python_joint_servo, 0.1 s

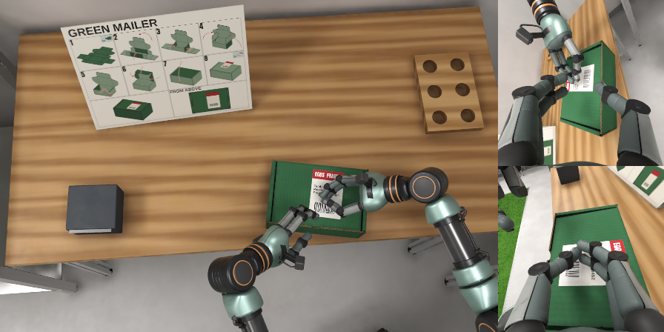R joints 23 -5 74 45 -73 29, 622 -22 121, 34 75 -57, 87 -48 -11, 0, tips 0 -7 144, 12 2 146, -12 4 146. L joints 21 2 87 58 -90 -36, 570 61 181, 18 -82 -54, -63 33 -70, 40, tips 0 29 146, 12 -28 147, -12 -28 147. Torso joints 780. Base. Camera 431 258 1322, 27 -11 -96, -39 -92 0
right.servo_j([0.398, -0.096, 1.300, 0.789, -1.279, 0.504])
right.gripper.move(0.000)
right.move_thumb(0.000, -0.007, 0.144)
right.move_index(0.012, 0.002, 0.146)
right.move_middle(-0.012, 0.004, 0.146)
left.servo_j([0.372, 0.041, 1.512, 1.004, -1.566, -0.620])
left.gripper.move(0.040)
left.move_thumb(0.000, 0.029, 0.146)
left.move_index(0.012, -0.028, 0.147)
left.move_middle(-0.012, -0.028, 0.147)
torso.move(0.780)
base.move(0.000, 0.000, 0.000)

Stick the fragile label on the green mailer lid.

right.servo_j([0.330, -0.127, 1.382, 0.755, -1.291, 0.515])
right.move_index(0.012, 0.002, 0.145)
right.move_middle(-0.012, 0.003, 0.146)
left.servo_j([0.371, 0.041, 1.513, 1.004, -1.566, -0.620])
left.move_thumb(0.000, 0.029, 0.145)
